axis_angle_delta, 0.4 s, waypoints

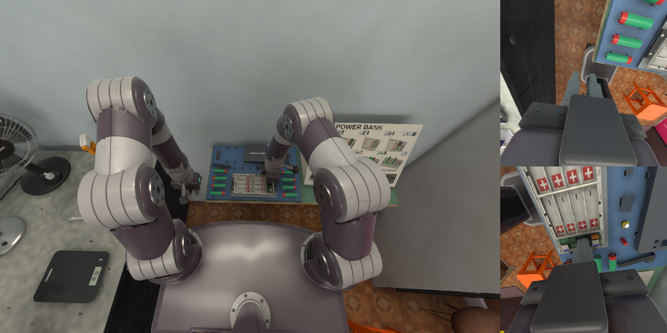R 400 -76 937, 0 0 -100, 100 0 0, 0. L 317 242 985, 0 0 -100, 0 -100 0, 19. Base. Camera 12 3 1726, 50 1 -87, 3 -100 0

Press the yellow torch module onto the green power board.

right position: 1.5 0.1 0.8; rotation: 0.18 -0.98 -0.07 0.1; gripper: 1.5
left position: -0.2 0.0 0.0; rotation: 0.14 -0.98 0.14 0.1
base: 0.0 0.0 0.0
